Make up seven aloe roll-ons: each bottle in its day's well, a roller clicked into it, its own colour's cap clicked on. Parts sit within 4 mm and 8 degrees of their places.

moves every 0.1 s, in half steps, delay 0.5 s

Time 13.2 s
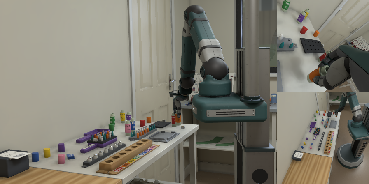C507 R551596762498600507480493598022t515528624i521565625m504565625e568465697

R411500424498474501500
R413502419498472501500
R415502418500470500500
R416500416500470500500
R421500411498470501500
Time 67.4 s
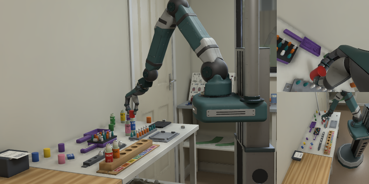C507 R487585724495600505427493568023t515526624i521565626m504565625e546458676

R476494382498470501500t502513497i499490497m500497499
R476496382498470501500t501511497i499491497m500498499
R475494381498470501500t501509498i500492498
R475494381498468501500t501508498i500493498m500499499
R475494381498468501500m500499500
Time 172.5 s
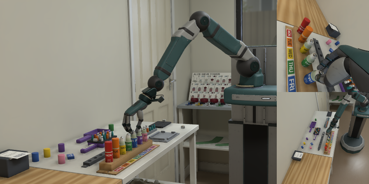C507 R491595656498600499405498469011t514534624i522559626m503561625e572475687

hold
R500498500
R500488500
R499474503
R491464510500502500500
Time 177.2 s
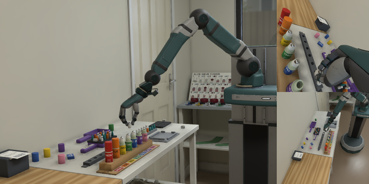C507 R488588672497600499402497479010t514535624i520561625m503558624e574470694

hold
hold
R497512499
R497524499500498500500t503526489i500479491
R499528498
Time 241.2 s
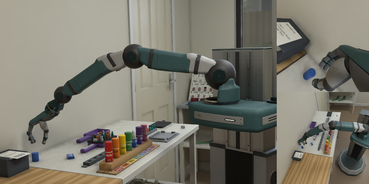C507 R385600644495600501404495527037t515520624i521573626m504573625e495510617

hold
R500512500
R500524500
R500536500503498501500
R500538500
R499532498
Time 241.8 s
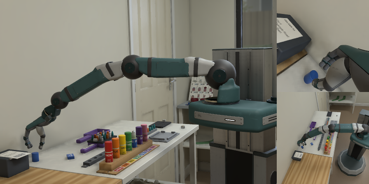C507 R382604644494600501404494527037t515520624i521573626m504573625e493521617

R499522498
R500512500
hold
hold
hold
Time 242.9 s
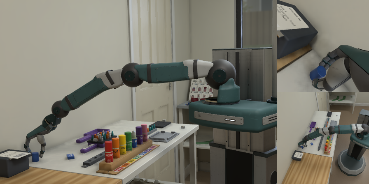C507 R382614644493600502404493526037t515520624i521572626m504573625e493529618

Rt502520494i500486495m500495498
Rt502522493i500485495m500495498
R500496500t502522493i499483495m501494498
R500482500
R500464500t504521494
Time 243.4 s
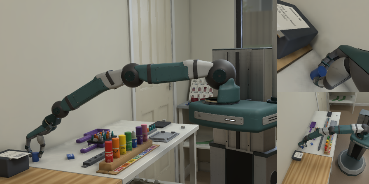C507 R382614644493600502404493526026t515525624i521566626m504566625e493529617

R500438500t504519494i499486495
R504418500t504515496i499489497m500496499
R525416503500502500500t503511497i499491497m500498499
R552430507500504500500t502508498i499493498m500499500
R582452510499506498500t502506499i499494499m499500500
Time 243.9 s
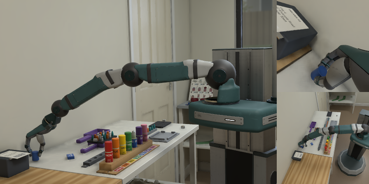C507 R382612644493600502404493526022t514528624i521565625m504565624e493528618

R605470513499506498500t502508498i500493498m500499500
R618482514499508498500t502511498i500491498
R620486514499508498500t501510498i500492498
R618488514499508498500
R618488514499508498500t501509498
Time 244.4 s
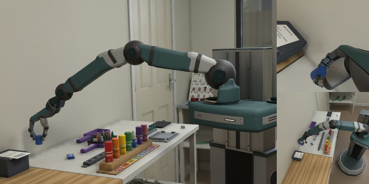C507 R389594645493600502404492528023t515527624i521565625m504565625e496507617

R616486515499510498500t501507498i499493498
R617486517499510498500t501506499i499494499m500499500
R619486516499510498500
R619488516499512498500t501507498i499493498
R617488517499512498500i500494498m500500499
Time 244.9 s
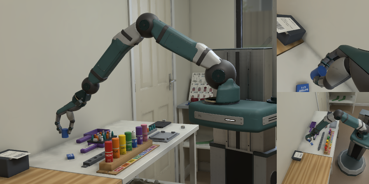C507 R415589648493600502406492534023t516527624i522565626m504565625e509480618

R617488517499514498500t501505499i500496498
R618486519499514498500t501506499i500495499
R618486519499516498500t502511498i499491498m500498500
R615488518499516498500t502519495i499486496m500495499
R608490516499516498500t502522493i499484494m500494498
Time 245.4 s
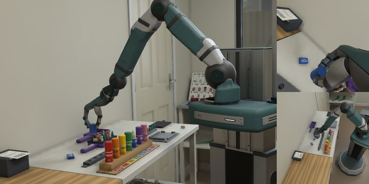C507 R445586651493600503410492543024t516526624i521565626m504565625e525465618

R590500515499516498500t502518495i499486496m500496499
R568510513499512498500t502514496i499489497m500497499
R541520509499508498500t502512497i500491497m500498499
R518522508t502509498i500492498m501499499
R506516504t501506499i500494499
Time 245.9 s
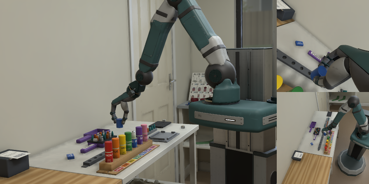C507 R475582654493600504416493554023t516527624i521565626m504565625e541455617

Rm500499500
Ri499493498
Rt501506499i499494498m500499500
R500502500t501508498i499493498
R498512501t502517495i500488496m500496499
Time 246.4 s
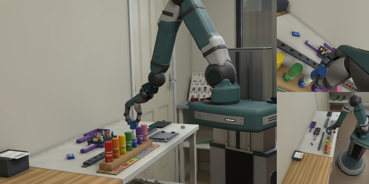C507 R490585656495600504422493562023t516527624i521565626m504565624e545453618

R497524499500498500500t503525492i499483494m500494498
R497536499
R499540498t503525492i499482494m501493498
R500534500
R500524500
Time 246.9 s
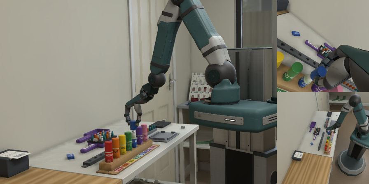C507 R490586656495600504422493562023t516526624i521565626m504565625e545453619

R500518500
R500520500
R500522500t503527490i499480493m500492497
R500528500t503531488i499478492m500491496
R502528499t503533486i499476490m500490496
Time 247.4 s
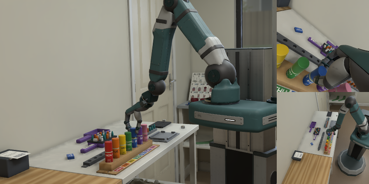C507 R490594656495600504421494561021t516528624i521564626m504564625e538458624

R502522499t503534486i498476490m501490496
R501508497
R501496497
R500490500
R500484500
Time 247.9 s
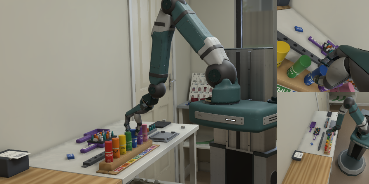C507 R490597656494600504421493561020t517529624i522564625m504564624e535461626

R500484500
R500490500
R500496500
hold
hold
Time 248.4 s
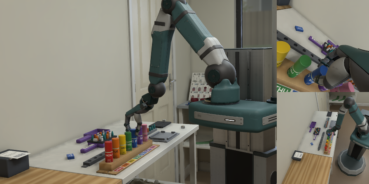C507 R490596656495600504421494561020t515528624i522564625m504564624e536460625

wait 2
R500508500t502518494i499488496m500494498
R500514500t500499500i500499500m500499500
R500514500t500498500i500502500m500502500
R500508500t500497500i500504500m500504500
Rt500493500i500509500m500509500
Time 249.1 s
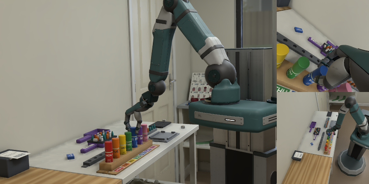C507 R490594656495600504421494561020t515528624i522564625m504564624e537459624

Ri499509500m500509501
Rt500496500i499505500m501504501
Rt500499500i499501500
R500498500t500495500i499505500m500505500
R500488500t500487500i500513500m500513500
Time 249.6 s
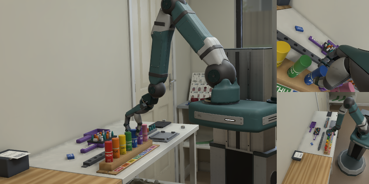C507 R490596656495600504421494561025t515525624i522565625m504566625e536461625

R500474500
R500454500
R502438499
R502426499
R504424498
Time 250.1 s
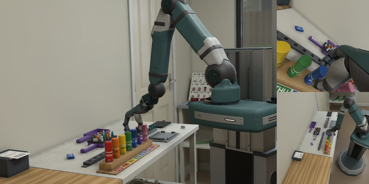C507 R490596656495600504421494561044t515517624i521577626m504576626e536460625

R507432495
R509446494
R507464495
R506478498
R504490498
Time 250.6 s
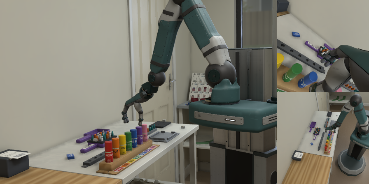C507 R490582656495600504421493561064t515507624i521587625m504586625e546453617

hold
hold
hold
hold
hold
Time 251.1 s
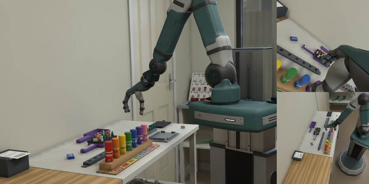C507 R492571655495600504421493561065t515507624i521587625m504586625e558447608

hold
hold
hold
hold
hold
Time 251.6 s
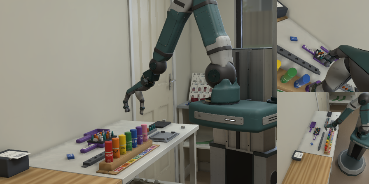C507 R492571655495600504421493561065t515507624i521587625m504586625e558447608

hold
hold
hold
hold
hold
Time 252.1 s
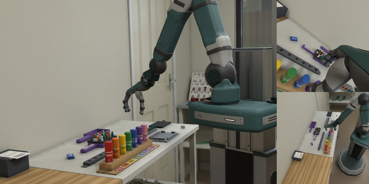C507 R492571655495600504421493561065t515507624i521587625m504586625e558447608

done
